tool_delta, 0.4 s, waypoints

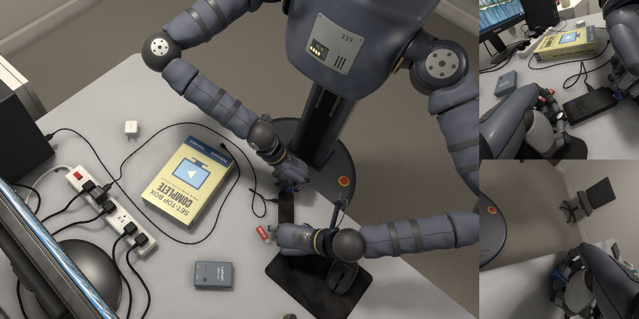R 212 1027 473, -2 96 -29, 100 1 -4, 5, tips 17 32 107, 18 60 108, 6 45 63, -10 43 56, -22 41 51. L 194 1029 345, -3 94 35, 100 5 -5, 7, tips 18 -31 106, 18 -61 108, 6 -45 63, -10 -43 56, -22 -42 51. Base. Camera 1028, 6 88 48, 100 -7 0

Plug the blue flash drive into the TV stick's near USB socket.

R496500501501498499495t501508496i502489495m500499501r500500500l500500500 L501500501500500500493t499493496i502511495m500500500r500500500l501501500 B500500500
